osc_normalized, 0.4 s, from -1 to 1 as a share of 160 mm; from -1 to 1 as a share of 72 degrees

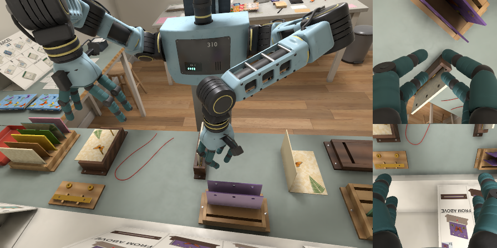R 530 -189 366, 0 0 -100, 0 100 0, 112, tips 19 -66 131, 19 66 131, -19 66 131, -19 -66 131. L 483 74 155, -2 -1 -100, 63 -78 -1, 18, tips 19 17 131, 19 -17 131, -19 -17 131, -19 17 131. Base. Camera 850 112 643, -70 -22 -68, -17 98 -13

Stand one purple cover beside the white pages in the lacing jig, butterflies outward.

[0.001, 0.003, 0.000, 0.000, 0.000, 0.000, -1.00, 0.000, 0.000, 0.000, 0.000, 0.000, 0.000, 0.000, 0.000, 0.000, 0.000, 0.000, 0.000, 0.365, 0.376, -0.012, 0.008, -0.006, 0.480, 0.68, 0.000, 0.000, 0.000, 0.000, 0.000, 0.000, 0.000, 0.000, 0.000, 0.000, 0.000, 0.000, 0.000, 0.000, 0.000]
